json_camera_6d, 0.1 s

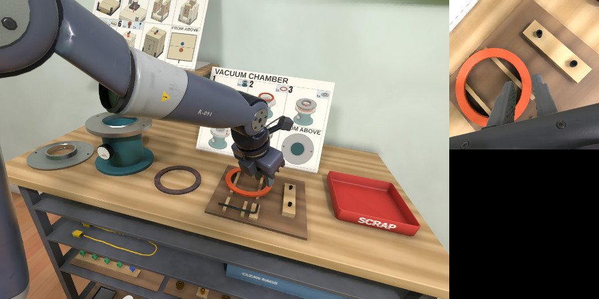R 100 73 580, 29 62 73, 69 39 -61, 25. Base. Camera 405, 8 -87 -48
{"arm": {"position": [0.100, 0.073, 0.580], "rotation": [0.664, -0.679, 0.312, 0.689, 0.395, -0.607], "gripper": 0.025}, "base": [0.000, 0.000, 0.000]}

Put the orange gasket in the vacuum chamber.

{"arm": {"position": [0.107, 0.084, 0.597], "rotation": [0.660, -0.687, 0.304, 0.689, 0.393, -0.608], "gripper": 0.025}, "base": [0.000, 0.000, 0.000]}
